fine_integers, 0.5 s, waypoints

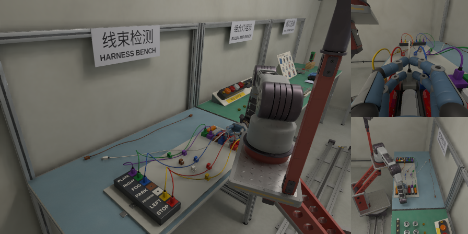R 353 -359 871, 35 93 -4, 93 -35 0, 0, tips 19 -8 144, 18 7 145, -18 13 146, -18 -14 146. Base. Camera 236 792 1527, 33 -84 -44, -93 -38 3
35348,-35924,87100,-15114,-10391,-14414,0,1884,-779,14440,1842,670,14511,-1842,1273,14615,-1842,-1359,14631,0,0,0

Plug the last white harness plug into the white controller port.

35299,-37973,92227,-17371,-12861,-11819,1817,1885,-1708,14684,1842,1723,14685,-1842,1710,14656,-1842,-1813,14674,0,2,0
